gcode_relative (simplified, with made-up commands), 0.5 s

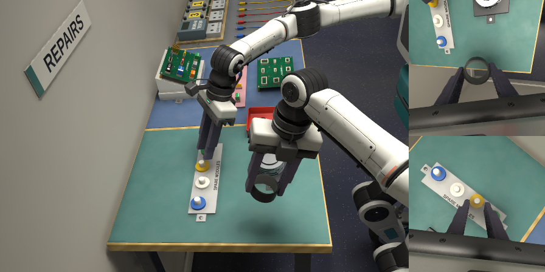R 661 25 66, 35 14 -93, 40 -92 1, 34. L 520 230 134, 31 0 -95, -95 1 -31, 57. Camera 543 769 773, 11 -74 -66, -99 -1 -16

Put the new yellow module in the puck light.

T1 G91 G1 X12.0 Y5.1 Z-30.5 A0.0 B0.0 C0.0 S33.7
T2 G91 G1 X0.0 Y0.0 Z0.0 A0.0 B0.0 C0.0 S47.1
